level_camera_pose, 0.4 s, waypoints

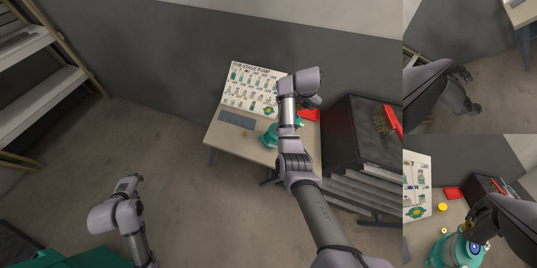R 478 520 443, 0 100 0, 97 0 23, 22, tips 14 27 124, 22 64 125, 5 64 124, -12 43 56, -28 40 51. L -286 659 82, -5 100 -2, 12 -1 -99, 60, tips 15 -10 125, 24 -84 126, 5 -84 125, -14 -85 122, -36 -84 109. Base. Camera 1574, 0 87 49, 100 0 0
R620630361500600500597500523022t500500500i500500500m500500500r500500500l500500500 L429665270495600498512499401060t500500500i500500500m500500500r500500500l500500500 B500500500

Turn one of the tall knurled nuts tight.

R619630361499600500541501591028t500497499i500503500m500504500r500499502l500500502
